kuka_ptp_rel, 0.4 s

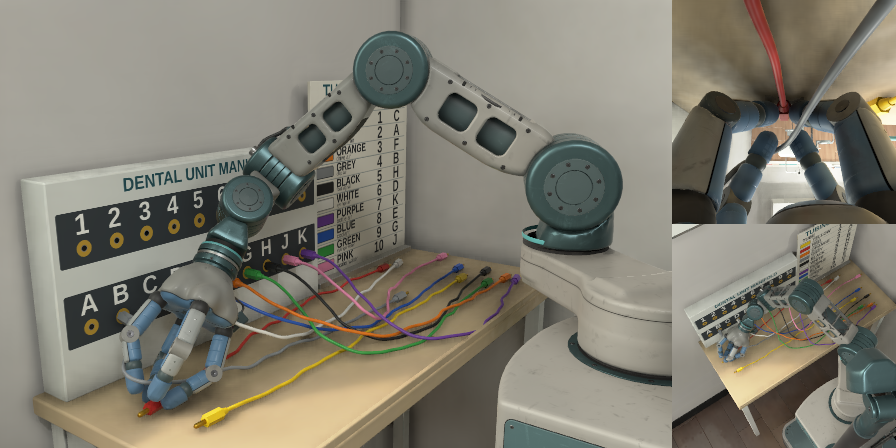R joints 41 -63 51 90 -46 18 -98, 530 285 847, -10 71 -70, -78 39 50, 20, tips 0 -19 157, 19 0 158, 0 20 158, -22 0 158. Torso joints 562. Camera -71 745 1212, 58 -79 -23, -81 -59 -1

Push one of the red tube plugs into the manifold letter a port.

PTP_REL {A1 -0.14, A2 0.17, A3 0.35, A4 -0.21, A5 0.00, A6 -0.09, A7 -0.11}
GRIP(0.0)
SET_thumb({thumb_x 0.0, thumb_y 15.5, thumb_z -9.5})
SET_index({index_x -26.7, index_y 0.0, index_z -15.4})
SET_middle({middle_x 0.0, middle_y -24.4, middle_z -15.0})
SET_ring({ring_x 23.3, ring_y 0.0, ring_z -15.4})
